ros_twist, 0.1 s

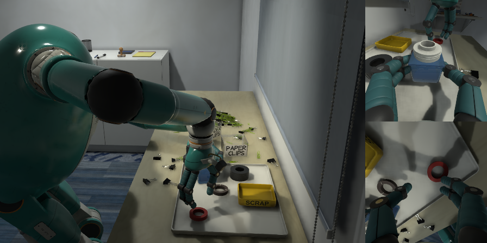R 386 -368 43, -1 0 -100, -88 -47 1, 58, tips 0 -38 145, 12 37 146, -12 36 146. L 456 -216 38, -16 -95 -26, -99 16 1, 51, tips 0 35 145, 12 -33 146, -12 -33 146. Base. Camera 129 -1133 558, 25 90 -35, 96 -27 -2

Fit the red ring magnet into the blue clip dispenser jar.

right_twist: {linear: {x: 0.000, y: 0.000, z: 0.000}, angular: {x: 0.00, y: 0.00, z: 0.00}}
right_gripper: {position: 0.059}
right_thumb: {thumb_x: 0.000, thumb_y: 0.000, thumb_z: 0.000}
right_index: {index_x: 0.000, index_y: 0.000, index_z: 0.000}
right_middle: {middle_x: 0.000, middle_y: 0.000, middle_z: 0.000}
left_twist: {linear: {x: 0.000, y: 0.000, z: 0.000}, angular: {x: 0.00, y: 0.00, z: 0.00}}
left_gripper: {position: 0.037}
left_thumb: {thumb_x: 0.000, thumb_y: 0.000, thumb_z: 0.000}
left_index: {index_x: 0.000, index_y: 0.000, index_z: 0.000}
left_middle: {middle_x: 0.000, middle_y: 0.000, middle_z: 0.000}
cmd_vel: {linear: {x: 0.000, y: 0.000}, angular: {z: 0.00}}
